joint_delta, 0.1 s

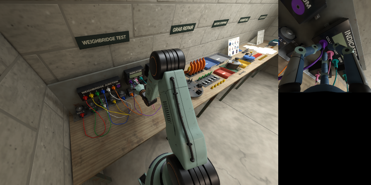R joints 18 38 123 -19 -72 66, 620 -128 1060, 100 -1 -9, 4 -87 49, 21, tips 0 -18 146, 16 9 146, -16 9 147. Torso joints 310. Base. Camera 40 167 1567, 62 -38 -69, -52 -85 0

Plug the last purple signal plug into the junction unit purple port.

R510465537490505501501t500501500i500499500m500501500 B500500500
